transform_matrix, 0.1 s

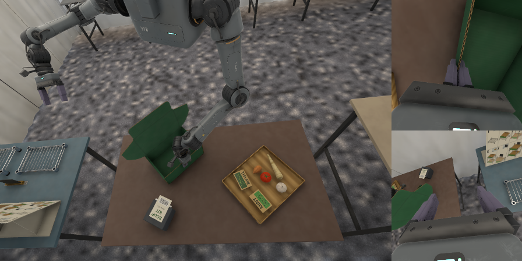R 455 -454 489, 58 40 -71, 45 -89 -13, 94. L 378 135 78, 11 -4 -99, -36 -93 0, 7. Base. Camera 656 518 1107, -41 -34 -84, -44 89 -14
right matrix: 0.679 0.446 0.583 0.455 0.243 -0.886 0.395 -0.454 0.693 -0.127 -0.710 0.489; gripper: 0.094
left matrix: 0.925 -0.363 0.111 0.378 -0.361 -0.932 -0.043 0.135 0.119 0.000 -0.993 0.078; gripper: 0.007
base: 0.000 0.000 0.000

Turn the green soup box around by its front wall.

left matrix: 0.972 -0.205 0.117 0.363 -0.203 -0.979 -0.024 0.140 0.119 0.000 -0.993 0.078; gripper: 0.006
